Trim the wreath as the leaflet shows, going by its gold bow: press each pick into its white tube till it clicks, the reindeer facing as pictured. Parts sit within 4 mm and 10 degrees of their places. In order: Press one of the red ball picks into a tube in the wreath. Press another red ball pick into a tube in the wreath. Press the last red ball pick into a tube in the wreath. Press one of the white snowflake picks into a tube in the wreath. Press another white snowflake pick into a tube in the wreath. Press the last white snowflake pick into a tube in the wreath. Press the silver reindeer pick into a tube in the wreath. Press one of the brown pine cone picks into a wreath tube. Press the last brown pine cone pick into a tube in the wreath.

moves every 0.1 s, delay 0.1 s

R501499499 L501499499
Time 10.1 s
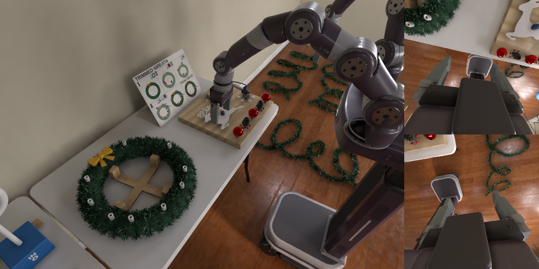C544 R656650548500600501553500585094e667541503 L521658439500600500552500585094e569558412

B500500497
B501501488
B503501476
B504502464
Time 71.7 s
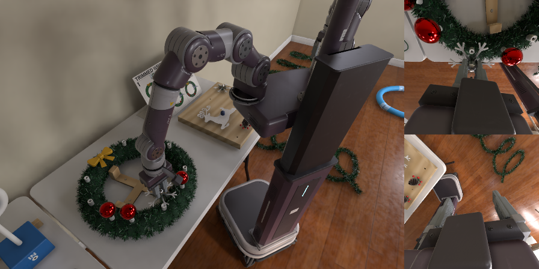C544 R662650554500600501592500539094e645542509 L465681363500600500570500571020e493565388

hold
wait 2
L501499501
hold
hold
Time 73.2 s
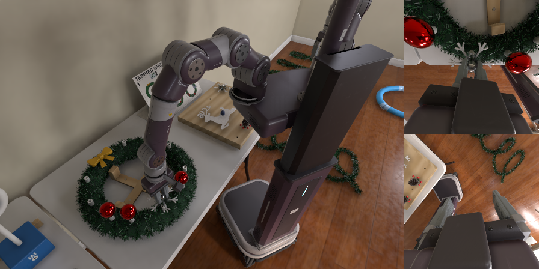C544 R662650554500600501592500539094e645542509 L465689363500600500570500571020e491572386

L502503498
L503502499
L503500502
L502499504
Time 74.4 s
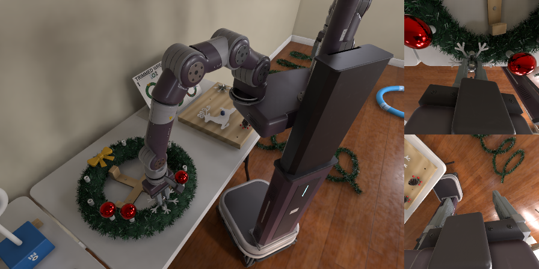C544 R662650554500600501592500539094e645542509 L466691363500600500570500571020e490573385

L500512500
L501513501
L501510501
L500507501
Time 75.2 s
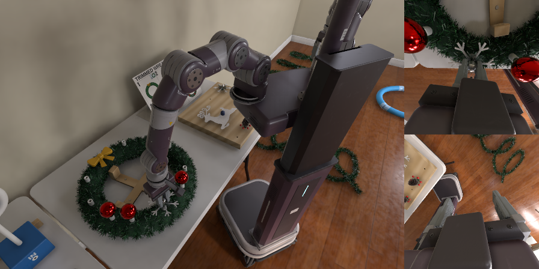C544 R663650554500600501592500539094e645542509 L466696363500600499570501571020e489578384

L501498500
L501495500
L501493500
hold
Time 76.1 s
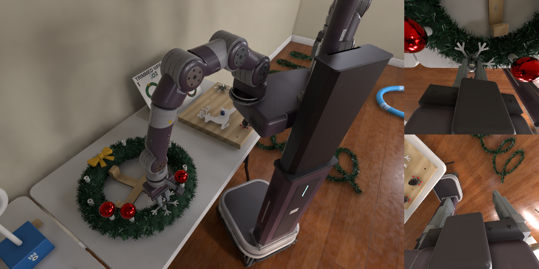C544 R662650554500600501592499539094e645542509 L466695363500600500570500571020e490576385

L501503500
hold
hold
L500497501
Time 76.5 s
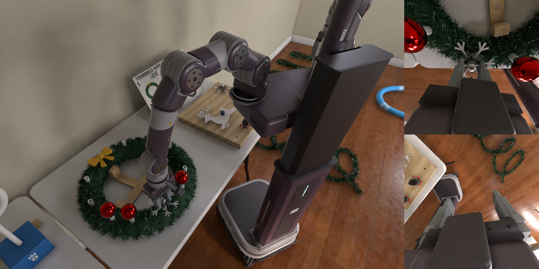C544 R662650554500600501592500539094e645542509 L466696363500600500570500571034e489577384

L500489502
L500478505
L500469516
L500466529
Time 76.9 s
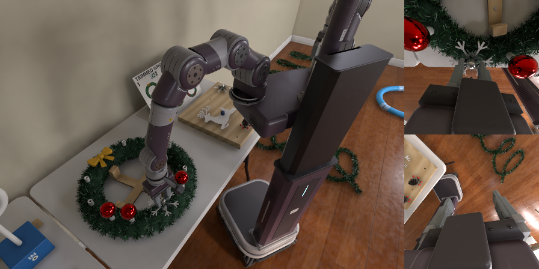C544 R662650554500600501592499539094e645542509 L466692364500600500570500571034e490573386

L500472543
L499481552
L499490557
L499496558501500499506
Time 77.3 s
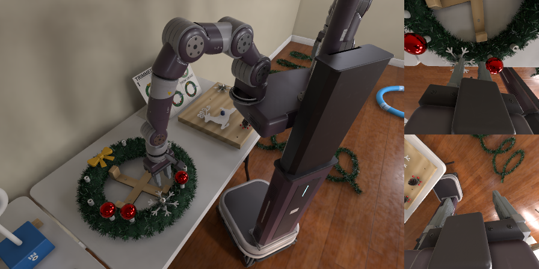C544 R663650554500600501592499539094e645542509 L466680383500600499570501571034e490559401

L499501559
L499503559
L499505558
L500505558
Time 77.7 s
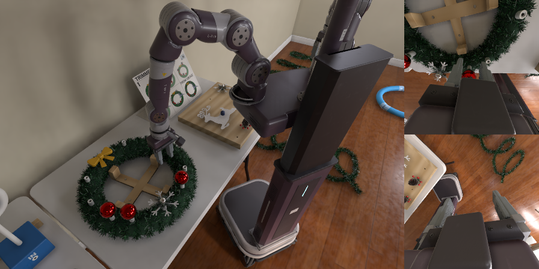C544 R662650554500600501592499539094e645542509 L466681407501600499570500571040e485557416

L500505559
L499505559
L501506559
L503506558
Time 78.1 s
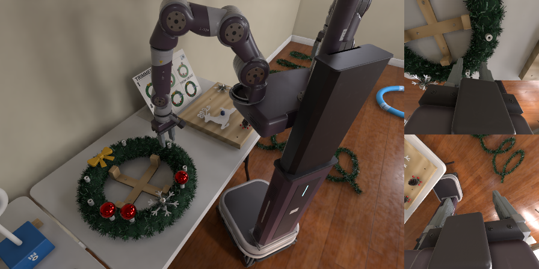C544 R662650554500600501592499539094e645542509 L465682428500600499570500571040e483558429

L506505558501501501500
L510505557
L515505556
L519505555
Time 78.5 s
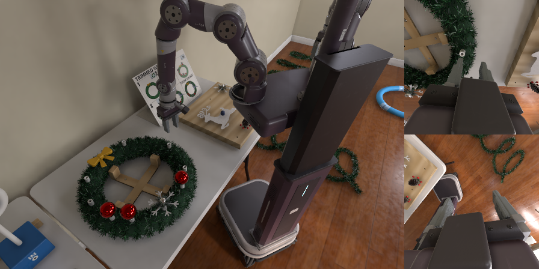C544 R662650554500600501592499539094e645542509 L468685452500600499571501571040e484560448

L523505553
L527505552
L532505549
L535505546
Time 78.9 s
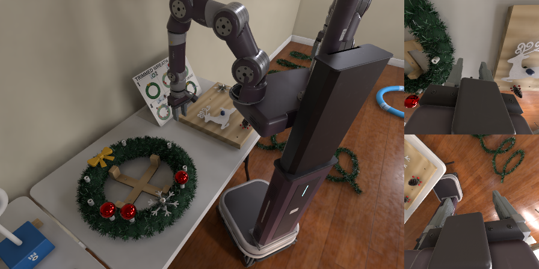C544 R662650554500600501592499539094e645542509 L478687474500600499571501571040e490562466

L539506543
L541505541
L543505539
L544505538
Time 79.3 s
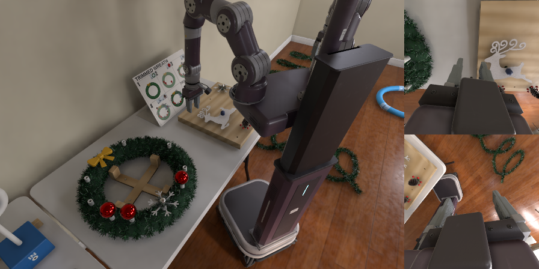C544 R663650554500600501592499539094e645542509 L493690492500600500571501571040e502564482

L544505538
L545505537
L544505537
L545505537
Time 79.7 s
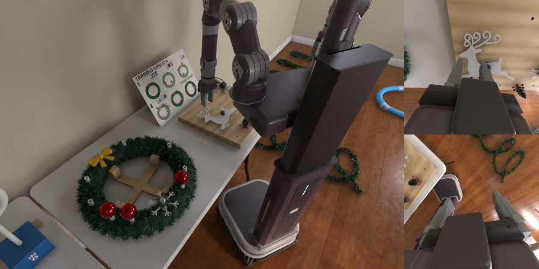C544 R663650554500600501592500539094e645542509 L514692509499600500571501571040e522567496

L545505538500500499500
L545506537
L545506537
L545505537
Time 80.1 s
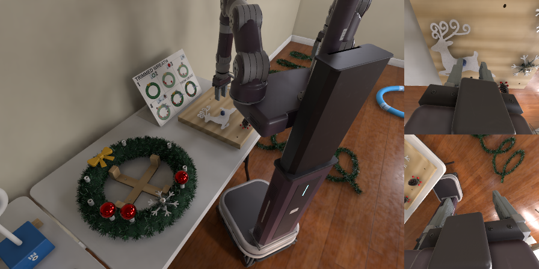C544 R663650554500600501592500539094e645542509 L531694523499600499571501571040e534571501

L544505537
L544505537
L544505537
L544505536501501500500
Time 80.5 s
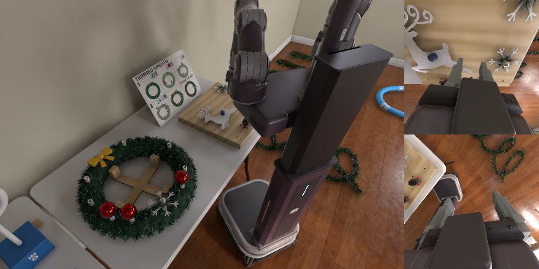C544 R663650554500600501592500539094e645542509 L552697540500600499571501571040e550580507

L543505535
L539505532
L530504524
L520502516
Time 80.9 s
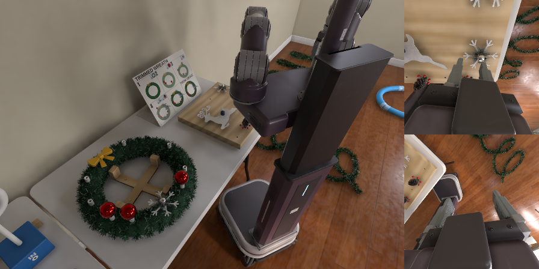C544 R663650554500600501592500539094e645542509 L567698552499600499571501570040e559588508

L510501508
L503500502501500499500
hold
hold
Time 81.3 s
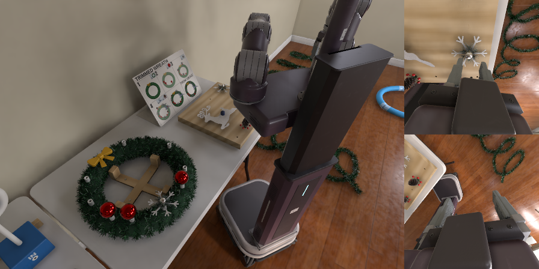C544 R663650554500600501592500539094e645542509 L573699557500600499571501570040e561593509

hold
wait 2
L499499498
hold
hold
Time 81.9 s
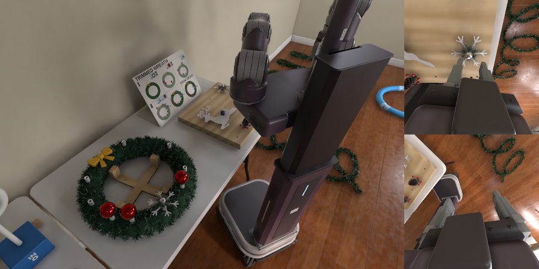C544 R663650554500600501592500539094e645542509 L573699557500600500571500570040e561593509

hold
L498510497
L497521496500499500500
L496529495
L497529495500499500500
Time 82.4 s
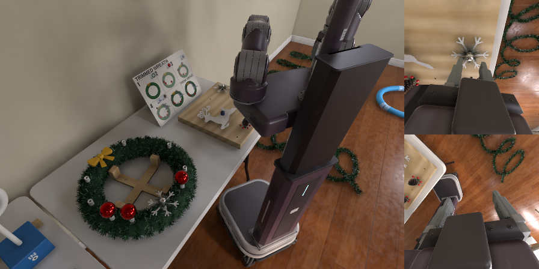C544 R663650554500600501592500539094e645542509 L572704556500600499571500571040e561597509

L498523496501499500500
L499514498
L500506499
hold
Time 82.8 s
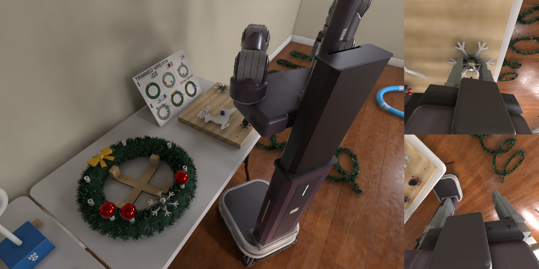C544 R663650554500600501592500539094e645542509 L571714555500600500570500572040e561605509

L499499499
L499499498500500500460
hold
L500499499
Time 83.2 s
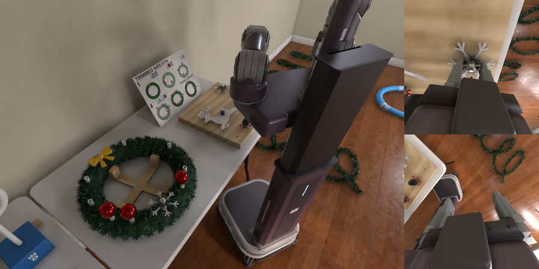C544 R663650554500600501592500539094e645542509 L571714555500600500570500572032e561606509

hold
L500498499
L500492499
L499485499
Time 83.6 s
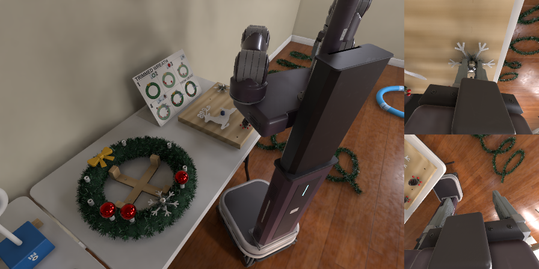C544 R663650554500600501592500539094e645542509 L572714555500600500570500572020e561606509

L499476499
L499470499
L500469499
L500475498
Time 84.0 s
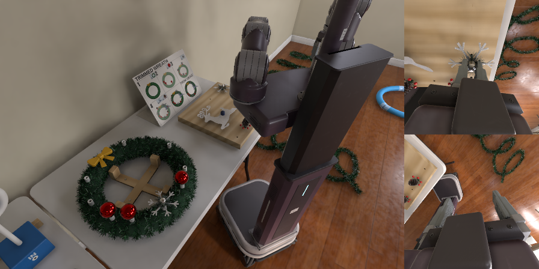C544 R663650554500600501592500539094e645542509 L571703555500600500570500572020e561594509

L500485498
L499494499
hold
hold
